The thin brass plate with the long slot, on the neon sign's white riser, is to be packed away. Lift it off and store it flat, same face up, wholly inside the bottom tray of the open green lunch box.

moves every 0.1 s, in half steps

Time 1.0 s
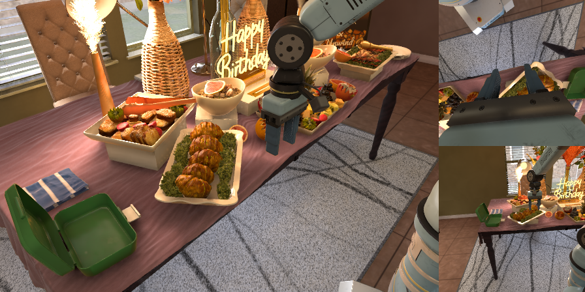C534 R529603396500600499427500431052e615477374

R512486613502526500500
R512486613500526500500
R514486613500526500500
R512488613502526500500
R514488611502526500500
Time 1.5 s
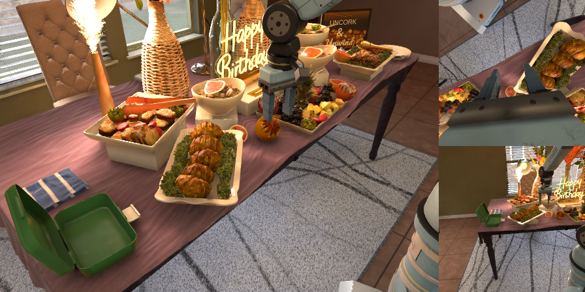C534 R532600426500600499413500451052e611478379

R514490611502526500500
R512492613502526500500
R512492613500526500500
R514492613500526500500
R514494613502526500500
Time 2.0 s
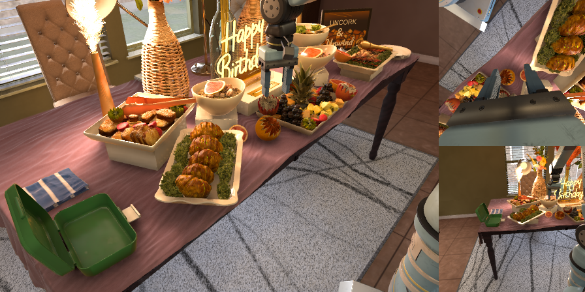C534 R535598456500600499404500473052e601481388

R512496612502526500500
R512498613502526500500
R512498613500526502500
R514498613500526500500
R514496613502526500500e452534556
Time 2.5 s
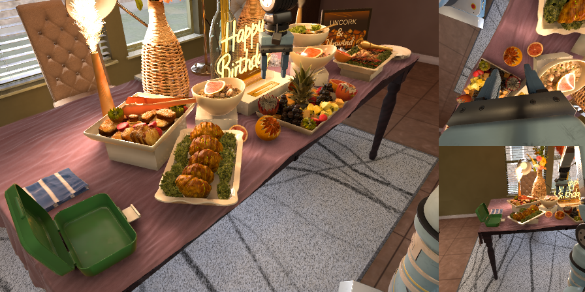C534 R538598489500600499400500499052e589488402

R512498613502526500500e453538558
R514498613500526502500
R514498613500526500500
R514498611502526500500
R512498613502526500500
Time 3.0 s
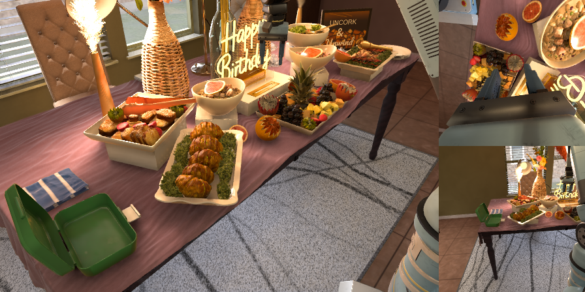C534 R540598516500600500402500520052e578499419

R515498615500526502500
R514498613500526500500
R514498611502526500500
R512502612502526500500
R514508613502526502500
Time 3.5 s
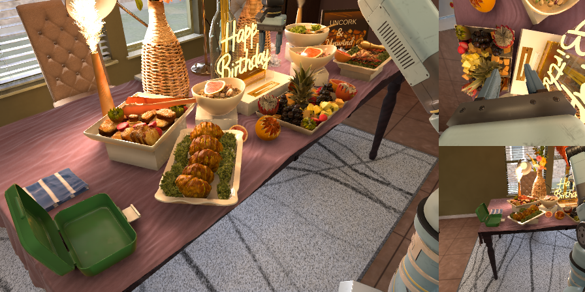C534 R544599549500600500411501545052e573517442

R513522605500526502500
R510534589500526500500
R509542567502526500500
R507542543502526500500
R505528521502520502500
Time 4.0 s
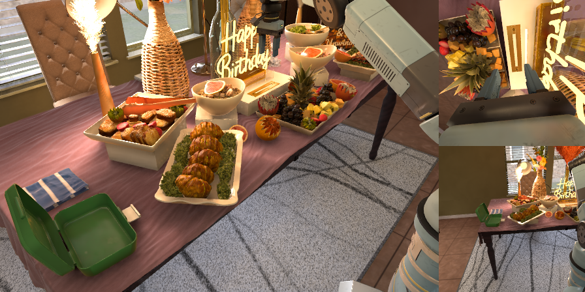C534 R546608568500600500424500565052e573536460

R501514508
hold
hold
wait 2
R502494500
R502492500
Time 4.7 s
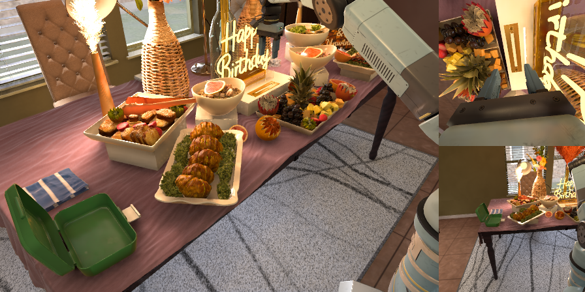C534 R546609568500600501425499566052e573537461

hold
hold
R502502498
R502520498
R502544498498502500500
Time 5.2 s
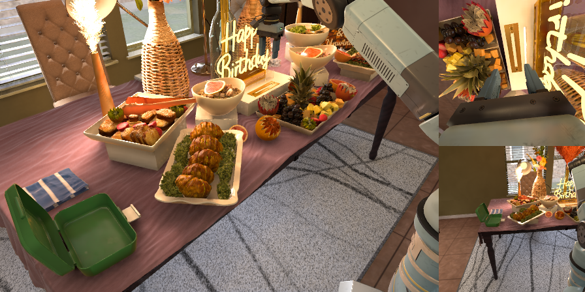C534 R546611568500600501425499566052e573537461

R502566498
R502578498500502500500
R501582496500502500500
R502582498500502500500
R502572498500502500500
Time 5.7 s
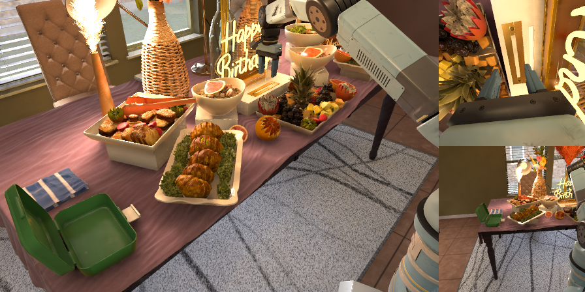C534 R546629567500600499426500567052e570544463

R500560498500502500500e485530507
R500546500500502500500
R500530500500502500500
R502512500
hold
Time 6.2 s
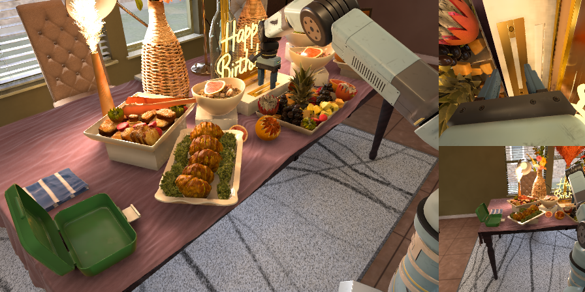C534 R546643567500600499427501569052e568549465

R502496500
hold
R500498500
R500506498
R500514498502502500500
R500514498
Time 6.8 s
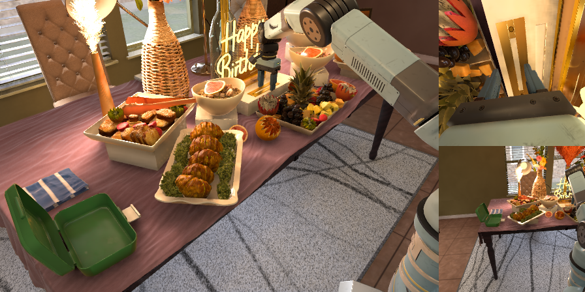C534 R546645567500600500428500569052e567549465

R500510498
R505504495
R509504492
R509504492
hold
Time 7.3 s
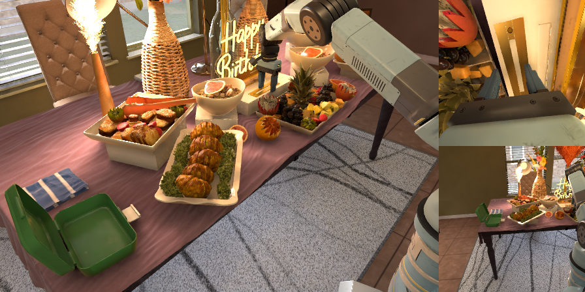C534 R546645567499600501428499569052e567548464

hold
R503496495
R504490497
R493490507498496498500
R484494515
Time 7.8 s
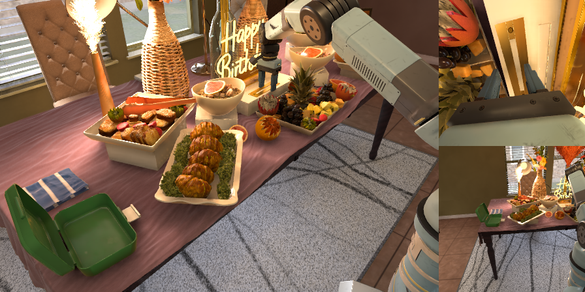C534 R546644567500600500427500569052e567549464

R488504512500496500500
R497506505
R502506500
R500502498
hold
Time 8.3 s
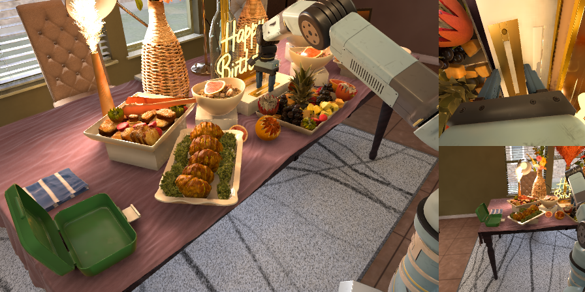C534 R544646568500600500426500567052e567552466

hold
R500496500500500500460
R500496500500500500460
R502498500500500500460
R502498498500500500490
R502488498500500500490
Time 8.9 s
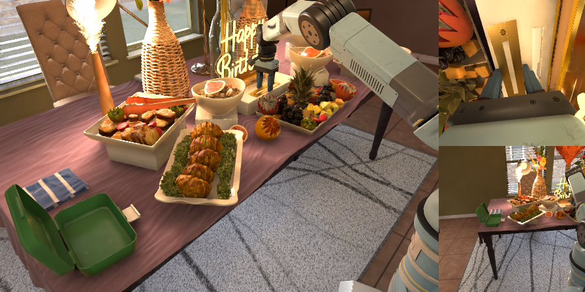C534 R544646568500600500426500567045e567552466

R504470497500500500490
R504442499
R504416497
R504402497
R504404497
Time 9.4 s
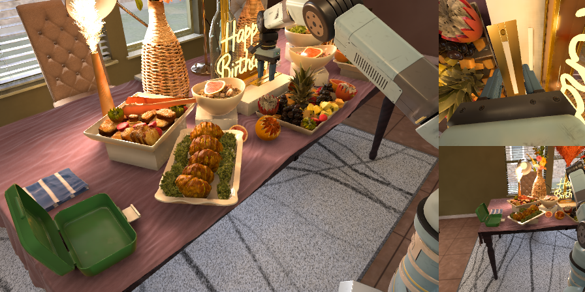C534 R545631568500600500426500567045e569545463

R504430499
R504464497
hold
hold
R500496500
R497482494
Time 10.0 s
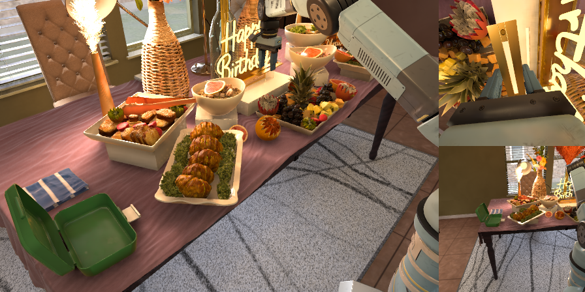C534 R545622568500600500426500567045e570541462

R489458484
R478434467
R466424451
R455424436
R447436423
